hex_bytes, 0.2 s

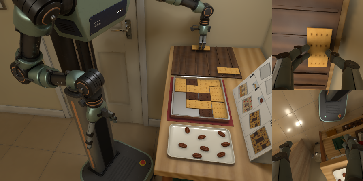R -171 630 548, 0 100 0, 51 0 86, 126, tips 0 -75 146, 12 74 147, -12 74 147. L 393 686 1311, 0 100 0, 18 0 98, 39, tips 0 29 146, 12 -28 146, -12 -28 146. Base. Camera 728, -4 62 78, 100 6 0

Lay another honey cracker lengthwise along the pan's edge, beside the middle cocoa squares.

7FD804800800800800000800800800800800800800800800804790765801802725CED800800800800800800800800800800800800
